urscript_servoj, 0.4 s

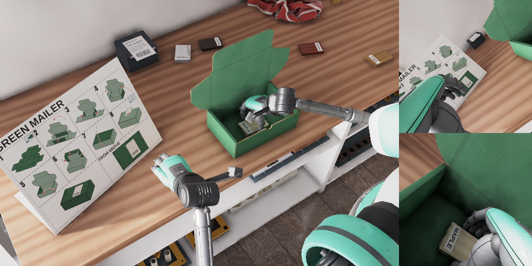R joints 43 28 -45 102 15 -88 56, 553 -123 867, 1 0 -100, 98 -20 0, 63, tips 14 8 124, 21 86 125, 4 86 125, -13 86 122, -27 85 109. L joints 17 52 0 131 47 -75 20, 483 248 1008, 23 -5 -97, -94 25 -24, 79, tips 15 0 124, 21 -94 125, 4 -94 125, -12 -95 122, -28 -96 107. Torso joints 260. Base. Camera 18 594 1924, 46 -42 -78, -68 -73 -1
servoj([0.7584, 0.4903, -0.7867, 1.7874, 0.2652, -1.5288, 0.9723]) # right
rq_move(88) # right
set_thumb([0.014, 0.008, 0.124]) # right
set_index([0.021, 0.086, 0.125]) # right
set_middle([0.004, 0.086, 0.125]) # right
set_ring([-0.013, 0.086, 0.122]) # right
set_little([-0.027, 0.085, 0.109]) # right
servoj([0.2936, 0.9050, -0.0075, 2.2862, 0.8279, -1.3050, 0.3411]) # left
rq_move(45) # left
set_thumb([0.015, 0.000, 0.124]) # left
set_index([0.021, -0.094, 0.125]) # left
set_middle([0.004, -0.094, 0.125]) # left
set_ring([-0.012, -0.095, 0.122]) # left
set_little([-0.028, -0.096, 0.107]) # left
set_torso([0.260])
set_base([0.000, 0.000, 0.0000])

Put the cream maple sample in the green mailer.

servoj([0.7727, 0.4886, -0.7776, 1.8051, 0.2764, -1.5616, 0.9648]) # right
rq_move(67) # right
set_thumb([0.016, 0.002, 0.124]) # right
set_index([0.021, 0.088, 0.125]) # right
set_middle([0.005, 0.091, 0.125]) # right
set_ring([-0.013, 0.088, 0.122]) # right
set_little([-0.027, 0.088, 0.109]) # right
rq_move(44) # left
set_thumb([0.015, 0.001, 0.124]) # left
set_little([-0.028, -0.096, 0.106]) # left
set_base([0.000, 0.000, -0.0001])
